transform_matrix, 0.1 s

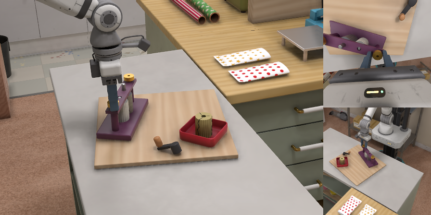R 527 34 110, 1 0 -100, -14 -99 0, 33. Camera 299 -1129 708, 26 85 -47, 95 -31 -4
matrix: 0.990 -0.141 0.011 0.527 -0.141 -0.990 -0.004 0.034 0.012 0.002 -1.000 0.110; gripper: 0.033

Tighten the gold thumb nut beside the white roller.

gripper: 0.030
